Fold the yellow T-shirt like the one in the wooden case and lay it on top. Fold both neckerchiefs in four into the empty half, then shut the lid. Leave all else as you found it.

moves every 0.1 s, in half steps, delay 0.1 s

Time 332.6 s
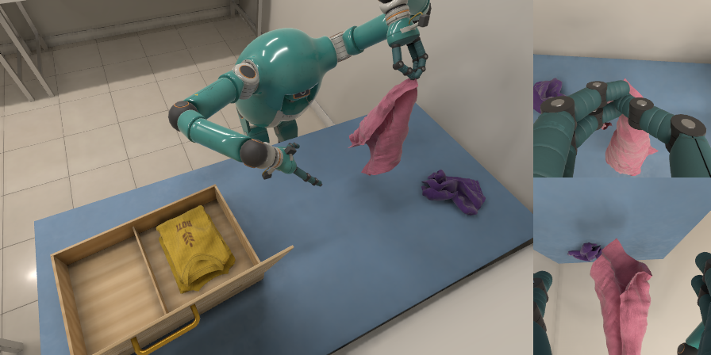C555 R542691399570562535456499590126t500425645i512574647m488574646e447673427 L608630429535562430410501456000t500501641i512498643m488494645e635628517

hold
hold
hold
hold
hold
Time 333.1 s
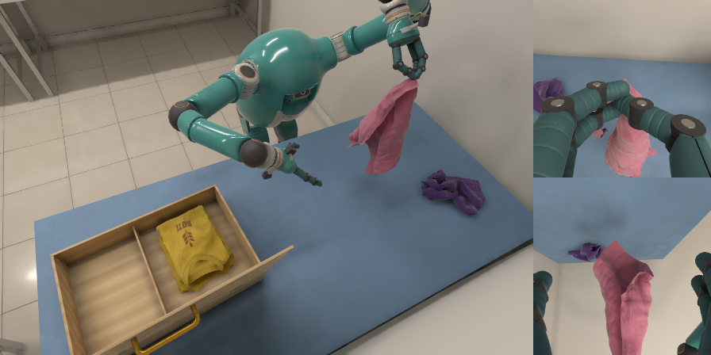C555 R542691399570562535456499590126t500425645i512574647m488574646e447673427 L608630429535562430410501456000t500501641i512498643m488494645e635628517

hold
hold
hold
hold
hold
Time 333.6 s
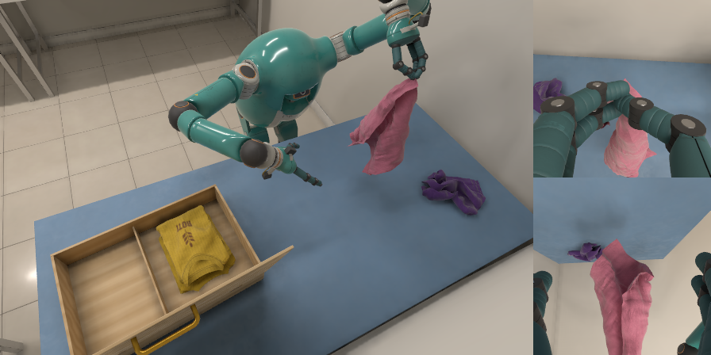C555 R542691399570562535456499590126t500425645i512574647m488574646e447673427 L608630429535562430410501456000t500501641i512498643m488494645e635628517

hold
hold
hold
hold
hold
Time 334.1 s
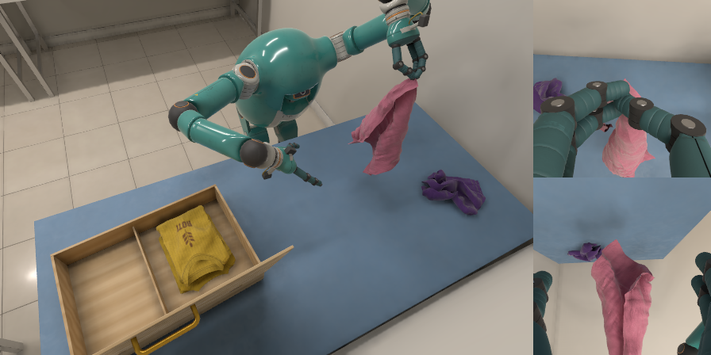C555 R542691399570562535456499590126t500425645i512574647m488574646e447673427 L608630429535562430410501456000t500501641i512498643m488494645e635628517

hold
hold
hold
hold
hold
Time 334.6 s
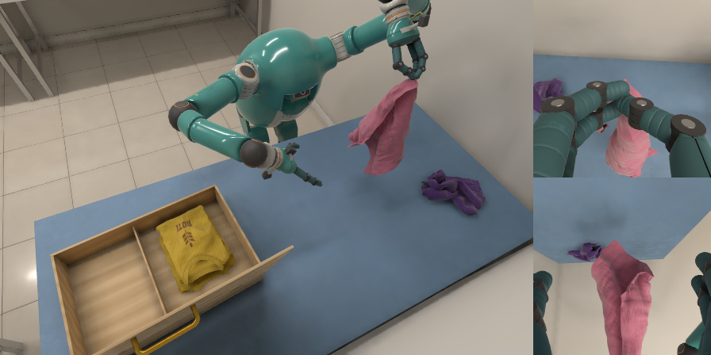C555 R542691399570562535456499590126t500425645i512574647m488574646e447673427 L608630429535562430410501456000t500501641i512498643m488494645e635628517

hold
hold
hold
hold
hold
